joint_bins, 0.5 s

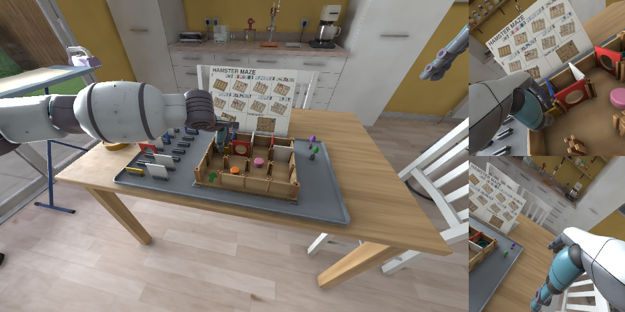R joints 128 67 -56 113 -102 95 -138, 693 -350 367, 0 0 -100, 100 0 0, 119, tips 21 -14 152, 30 130 154, 6 130 155. L joints 124 53 -94 118 48 -72 74, 763 175 61, 5 0 -100, -100 -3 -5, 12, tips 21 -41 154, 30 -74 155, 6 -74 154. Torso joints 272. Base. Head 12 42. Camera 262 17 477, 73 15 -67, 21 -98 0

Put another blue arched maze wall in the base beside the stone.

129 127 128 128 128 129 128 255 128 128 128 128 128 128 128 128 128 145 131 135 126 151 121 114 29 128 129 128 128 127 128 128 128 128 127 128 128 128 128 128
